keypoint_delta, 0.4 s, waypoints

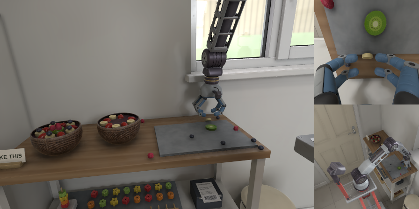R 216 291 759, -3 100 9, -99 -2 -11, 36, tips 18 -26 131, 18 26 130, -18 26 130, -18 -26 130. Camera 329, -2 29 96, 100 5 0

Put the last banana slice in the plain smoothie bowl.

R494529517497500503506501505t500500500i500500500m500500500r500501500
